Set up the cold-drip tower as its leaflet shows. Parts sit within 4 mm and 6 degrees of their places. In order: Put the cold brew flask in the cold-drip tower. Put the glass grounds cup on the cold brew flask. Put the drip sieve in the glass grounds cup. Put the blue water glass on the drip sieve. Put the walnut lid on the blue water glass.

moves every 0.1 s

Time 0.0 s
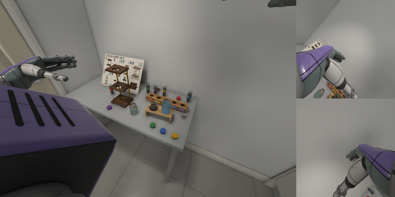C539 R546490316463513592591485539096t515488623i521606624m504606625r487607622e603506227 L439533337595514529527513405096t515512623i521394624m504394625r487393622e405580244

hold
R500503501e501506503 L500502500
R501509501e502518508 L501508501e503510504
R502517502499500501500e503529512 L501515501499500501500e505519506
R502524502e504536514 L500522501e507525506
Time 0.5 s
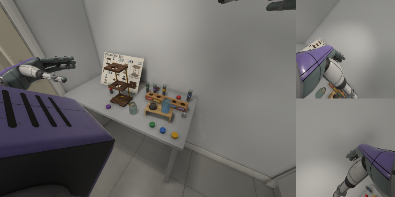C539 R546491315463514592591487539096t515488623i521606624m504606625r487607622e603508229 L438533336595515529527513405096t515512623i521394624m504394625r487393622e405580244

R500525500e503535513 L500525500e509527504
R500526500e503534512 L500525500e508527503
R500521500e502529510 L500521500e505524503
R499519500e501525509 L500520500e504522502
R499517499e501522507 L499518500e503521502
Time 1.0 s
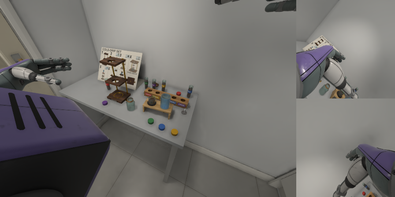C539 R543492312463514592591486539096t515488623i521606624m504606625r487607622e602513231 L435534333595515529527513405096t515512623i521394624m504394625r487393622e407581242

R499518500e501523507 L499519500e503521502
R499519500e501524507 L500519500e503521502
R500519500e501523506 L500520500e504522502
R500518499e501521505 L500518500e503521502
R499520499e501523506 L500520499e504522502
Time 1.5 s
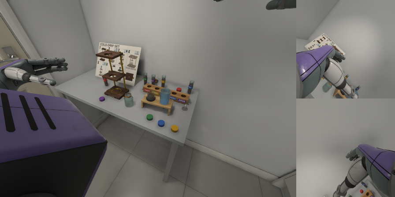C539 R541491310463514592591486539096t515488623i521606624m504606625r487607622e600514233 L433533331595515529527513405096t515512623i521394624m504394625r487393622e407582242

R499519500e500523506 L500520499e504522502
R500519500501500499500e501523506 L500520500501500499500e505523503
R500515499e500520506 L500515500e502520504
R499510499e499514505 L500510500e501515505
Re499505503 Le500507504
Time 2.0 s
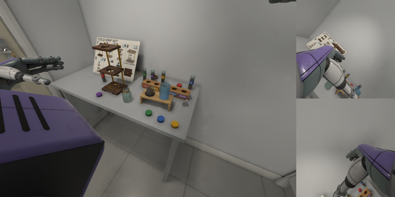C539 R539489308463513592591485539096t515488623i521606624m504606625r487607622e599515234 L432531330595514529527513405096t515512623i521394624m504394625r487393622e407583242

R499499500
hold
hold
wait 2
L501499499500501498500
L503495499499502495500
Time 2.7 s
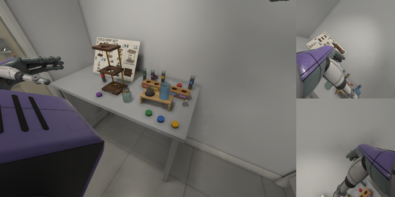C539 R539488308463513592591485539096t515488623i521606624m504606625r487607622e599515235 L432531329595513528527513405096t515512623i521394624m504394625r487393622e407583242

L505491500498503492500
L508487500497504489500e496496501
L510483499495506485500e495495500
L511479498493508480500e494495502
L512476499492509477500e494495504
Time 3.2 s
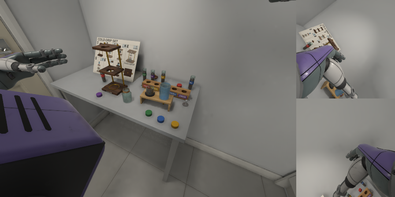C539 R539489308463513592591485539096t515488623i521606624m504606625r487607622e599515234 L437522329598491519519500402096t515512623i521394624m504394625r487393622e405582243

L512474499490511474500e494494504
L511472498487514471500e493493505
L510470499483516467500e492492505
L508469501479518464500e492492506
L506471503476520463500e492491507
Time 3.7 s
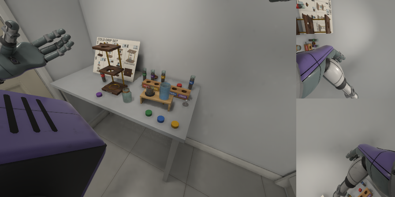C539 R539488308463513592591485539096t515488623i521606624m504606625r487607622e599515235 L442505328582443504485471405096t515512623i521394624m504394625r487393622e401577246

L504473506473523462500e491490508
L502477511470525460500e491489508
L501481516466527458500e491488508
L502488520463528459500e491489509
L504495524459530459500e491488510
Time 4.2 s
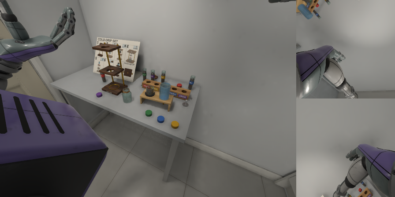C539 R539489308463513592591485539096t515488623i521606624m504606625r487607622e599515234 L441493335528407525422463450096t515512623i521394624m504394625r487393622e396572251

L506502528456532458500
L509510530454532458500
L513519530452531458500
L518527529450531458500
L523535527447530457500
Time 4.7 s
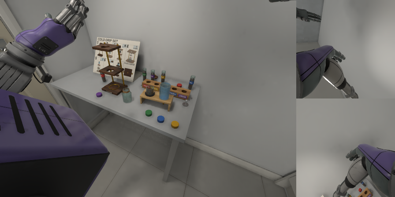C539 R539489308463513592591485539096t515488623i521606624m504606625r487607622e599515235 L445501353500450587404525514096t515512623i521394624m504394625r487393622e391564257

L527540522446528459500
L530543516446525461500
L532546510445521461500e495488512
L532551504443518461500e496488511
L524555501443512464500e496490506
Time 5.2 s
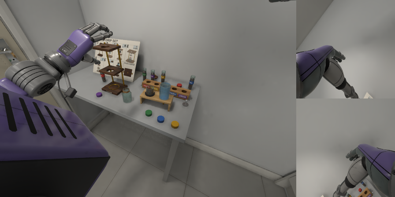C539 R539489308463513592591485539096t515488623i521606624m504606625r487607622e599515234 L462528361536535587454587484096t515512623i521394624m504394625r487393622e389558263

L512555499447507469500e498493501
L501551498455502476500e499497496
L496545496462500481500e499499493
L497540492465500483500e499500493
L499537489467500484500e500501494
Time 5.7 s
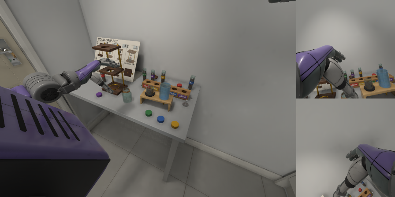C539 R539489308463514592591485539096t515488623i521606624m504606625r487607622e599515234 L466555357564565540488560421096t515512623i521394624m504394625r487393622e388557261

L500532488470500485500e500501494
L501526487473501486500e500500495
L502521487476501487500
L502517488479501489500
L502513489483500491500
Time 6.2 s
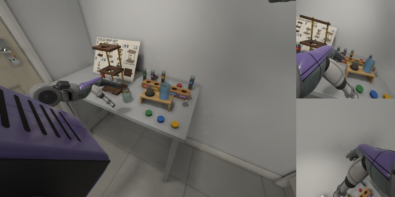C539 R539489308463513592591485539096t515488623i521606624m504606625r487607622e599515234 L467569349581558508497518402096t515512623i521394624m504394625r487393622e388557259

L502510490486500492500
L502507492489501494500
L501505495492501496500
L500503498496500498500
L500501499
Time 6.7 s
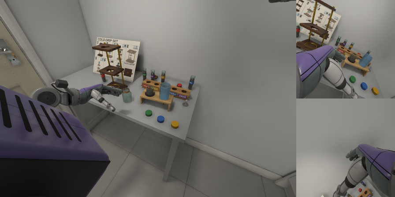C539 R539489308463513592591485539096t515488623i521606624m504606625r487607622e599515234 L468572345586550498498500400096t515512623i521394624m504394625r487393622e388558257

L500500500500500500500
hold
hold
hold
Lr500501500
Li501500500m501500500r500518501
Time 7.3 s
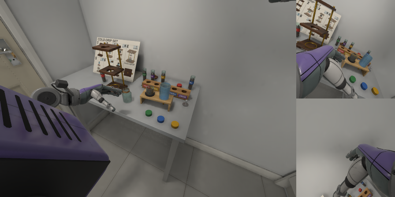C539 R539489308463513592591485539096t515488623i521606624m504606625r487607622e599515234 L468572345586550498498500400096t515512623i521394624m504394625r487394622e388558257

Li502500500r501548490
Lm502500500r502563461
Li502500500r502545449
Lr502519460
Lr501503479
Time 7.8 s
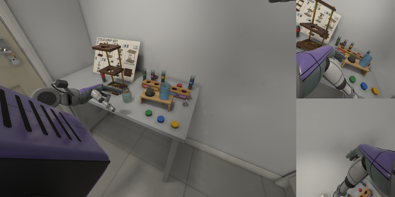C539 R539489308463513592591485539096t515488623i521606624m504606625r487607622e599515234 L468572345586550498498500400096t515512623i524395624m506394625r490460572e388558258

Lr500500492
Lt500498501i500505501m500502500
L499503505499495500500t500493501i500508501m500508500r500500498
L497507510499489500500t500489501i500507501m500512500
L497509514500485500500t500493501i500505500m500511500
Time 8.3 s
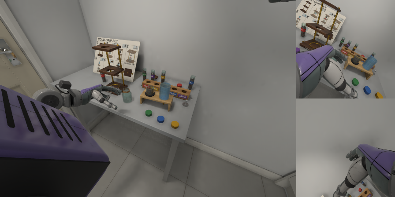C539 R539489308463513592591485539096t515488623i521606624m504606625r487607622e599515234 L467574348586550506508499400086t515504624i524402626m506403625r490460566e388557258

L497510516500483501500t500494500i500505500m500505500
L496510518500481501500m500502500
L496510519500480500500t500491501i500502501m500503500
L496511520500480500500t500499500i500501500m500501500
L496511520500480501500
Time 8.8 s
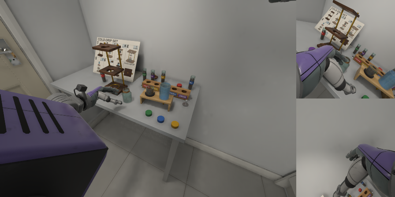C539 R539489308463514592591485539096t515488623i521606624m504606625r487607622e599515235 L465579359579551535541499409074t515497625i524407626m506408625r490460566e397573258

L496511519500480501500
L497511519500480501500e530533512
L497510519499481501500e530528514
L497510519499481501500e533527515
L497511519500481501500e535525516
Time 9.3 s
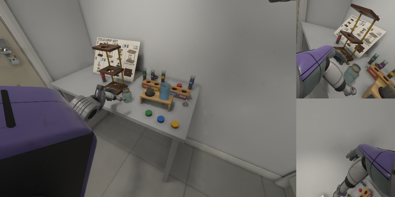C539 R539489308463514592591485539096t515488623i521606624m504606625r487607622e599515234 L463585370562552559570499428076t515499624i524407626m506407625r490460566e413590264

L498511519500481501500e534522516
L498509516500484501500
L499506512500488501500
L499504507
L500501503500498500500
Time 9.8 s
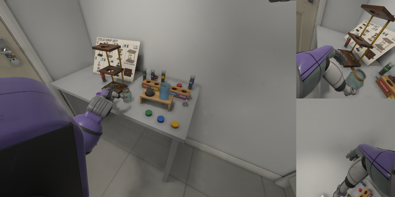C539 R539489308463514592591485539096t515488623i521606624m504606625r487607622e599515234 L461589377547553571583500445076t515499624i524407626m506407625r490460566e426598271

L500500500
hold
L500501500
L503505505
L507509511
L510514515
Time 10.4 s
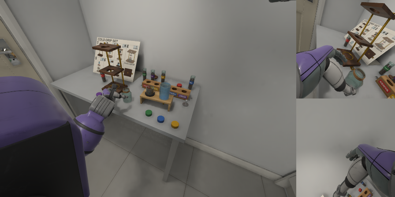C539 R539489308463513592591485539096t515488623i521606624m504606625r487607622e599515235 L463590380547553571584499445076t515499624i524407626m506407625r490460566e428599272

L511517517
L510516516
L509514514e508501510
L507511511
L505508508
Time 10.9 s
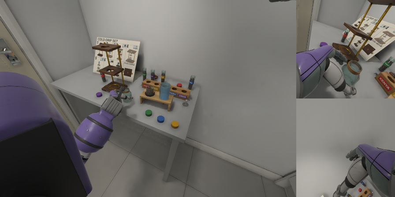C539 R539488308463514592591485539096t515488623i521606624m504606625r487607622e599515234 L468598387547553571584500445076t515499624i524407626m506407625r490460566e433600277

L503504504
hold
hold
hold
Lt500495500i500504500m500505500
hold
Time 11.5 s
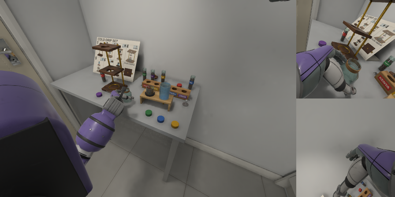C539 R539488308463513592591485539096t515488623i521606624m504606625r487607622e599515234 L469599388547552571584499445072t515497624i524409625m506410625r490460566e434600277

Li500504500m500505500
Lt500496500i500505500m500505500
Lt500496500m500505500
Lt500496500i500505500m500505500
Lt500496500i500505500m500505500
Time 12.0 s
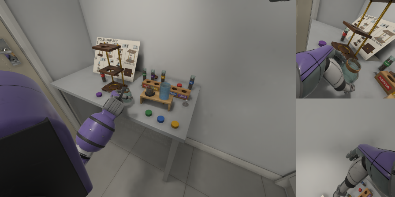C539 R539488308463513592591485539096t515488623i521606624m504606625r487607622e599515234 L469599388547552571584499445059t515491624i524416625m506417625r490460566e434600277

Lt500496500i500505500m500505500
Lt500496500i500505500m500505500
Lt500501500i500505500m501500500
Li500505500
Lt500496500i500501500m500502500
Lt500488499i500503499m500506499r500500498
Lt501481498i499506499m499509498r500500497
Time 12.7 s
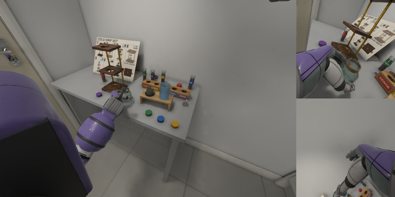C539 R539488308463513592591485539096t515488623i521606624m504606625r487607622e599515234 L469599388547552571584499445054t515490624i524422626m506421625r490460566e434600277

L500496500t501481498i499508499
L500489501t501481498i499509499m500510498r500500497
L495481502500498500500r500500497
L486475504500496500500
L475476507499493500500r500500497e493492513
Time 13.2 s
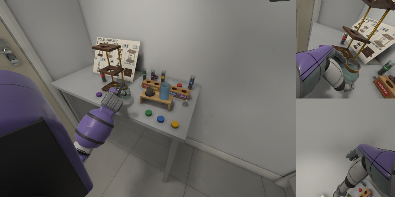C539 R539488308463513592591485539096t515488623i521606624m504606625r487607622e599515234 L466592389545553572585499448051t515488624i524422625m506422625r490460561e434599280

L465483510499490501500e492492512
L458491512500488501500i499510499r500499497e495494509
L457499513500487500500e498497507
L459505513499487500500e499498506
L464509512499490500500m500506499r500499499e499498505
